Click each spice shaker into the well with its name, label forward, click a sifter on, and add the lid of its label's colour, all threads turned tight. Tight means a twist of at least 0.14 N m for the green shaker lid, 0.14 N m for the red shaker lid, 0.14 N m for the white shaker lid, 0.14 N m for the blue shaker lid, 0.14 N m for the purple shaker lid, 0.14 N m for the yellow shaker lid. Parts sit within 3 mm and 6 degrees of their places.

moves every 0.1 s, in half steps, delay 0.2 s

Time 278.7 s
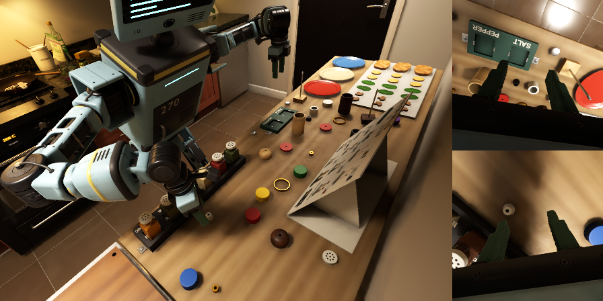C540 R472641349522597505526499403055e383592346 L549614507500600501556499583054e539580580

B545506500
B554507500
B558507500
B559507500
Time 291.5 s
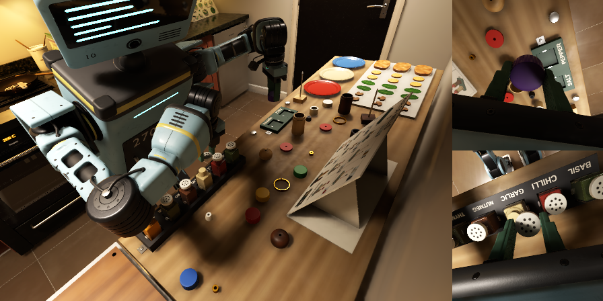C540 R473627394485597517574500567034e443591322 L535614457500600500476500597044e526581531

B494488500
B496493500
hold
hold
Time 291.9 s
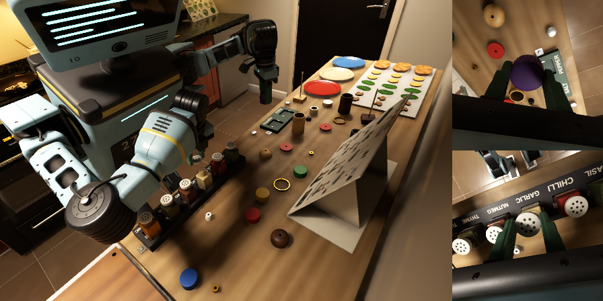C540 R466627391485597517574500567034e435591319 L528614454500600500476500597044e518581528

hold
hold
hold
hold
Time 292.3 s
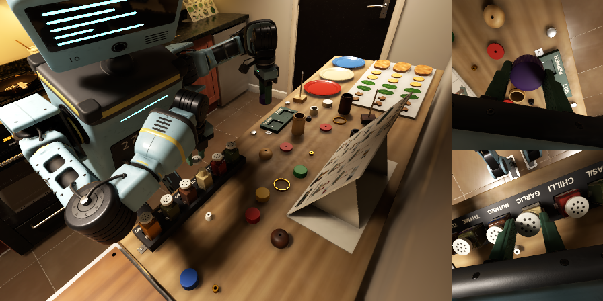C540 R466627391485597517574500567034e434591319 L528615454500600500477500597044e517581527

hold
R500502500
R503512498
R506524499
R507528500500502500500
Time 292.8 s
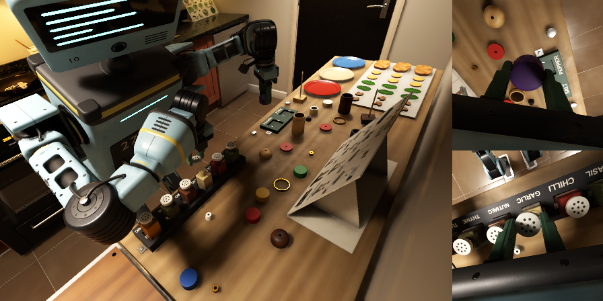C540 R466627391485597517574500567034e434591319 L528614454500600500476500597044e517581527

R506524499
R503514498
hold
hold
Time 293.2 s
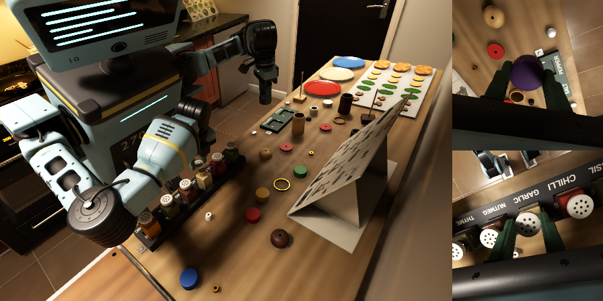C540 R467632391485597517575500566034e434594319 L528614454500600500476500597044e517581527

hold
R507506500
R513512499
R509514499
R503512501
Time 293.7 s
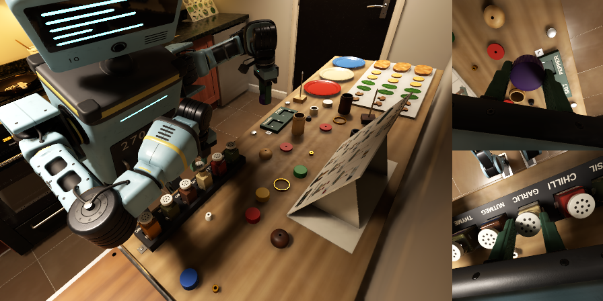C540 R468633391485597517575500566034e434595319 L528614454500600500476500597044e517581527

R501510502
R500510500
R500506500
hold
